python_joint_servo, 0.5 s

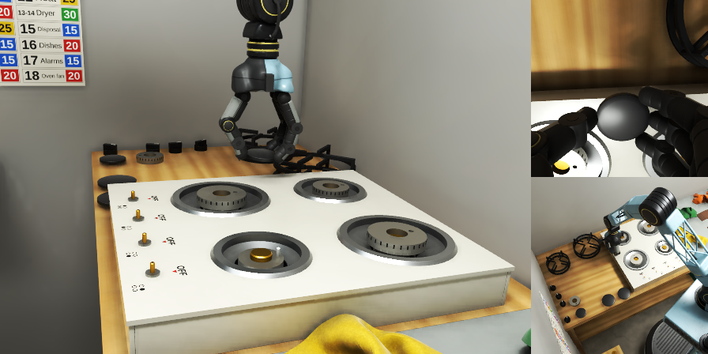R joints -16 40 -17 105 18 37 13, 718 35 118, 1 0 -100, 91 -42 1, 57, tips 0 -36 175, 30 30 177, 0 43 178, -30 31 177. Torso joints 588. Camera 110 -737 365, 60 74 -30, 78 -62 4
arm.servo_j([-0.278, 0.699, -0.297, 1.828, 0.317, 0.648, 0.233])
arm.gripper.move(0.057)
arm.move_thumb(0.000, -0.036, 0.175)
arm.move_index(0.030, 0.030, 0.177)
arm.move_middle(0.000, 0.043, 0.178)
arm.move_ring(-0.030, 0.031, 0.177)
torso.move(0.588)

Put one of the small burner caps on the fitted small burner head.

arm.servo_j([-0.090, 0.781, -0.285, 1.668, 0.304, 0.719, 0.097])
arm.gripper.move(0.042)
arm.move_thumb(0.000, -0.018, 0.170)
arm.move_index(0.030, 0.026, 0.176)
arm.move_middle(0.000, 0.021, 0.174)
arm.move_ring(-0.030, 0.025, 0.175)
